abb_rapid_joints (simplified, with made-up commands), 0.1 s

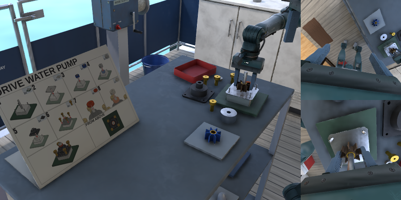R joints 66 72 -71 115 -98 90 -11, 393 -333 936, 0 -1 -100, 80 -61 0, 52. L joints 120 18 -82 67 -68 115 -123, 473 89 1267, 0 0 -100, 0 -100 0, 110. Torso joints 413. Base. Camera 860 672 1510, -8 -85 -53, -100 9 1
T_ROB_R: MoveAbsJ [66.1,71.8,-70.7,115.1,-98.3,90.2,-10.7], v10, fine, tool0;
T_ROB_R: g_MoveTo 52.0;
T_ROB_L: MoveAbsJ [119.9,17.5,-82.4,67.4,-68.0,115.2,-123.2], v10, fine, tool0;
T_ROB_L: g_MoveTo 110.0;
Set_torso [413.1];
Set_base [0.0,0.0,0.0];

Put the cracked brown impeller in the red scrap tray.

T_ROB_R: MoveAbsJ [69.1,71.9,-68.4,115.6,-95.2,94.6,-10.5], v200, fine, tool0;
T_ROB_R: g_MoveTo 42.0;
Set_base [0.0,0.1,0.0];
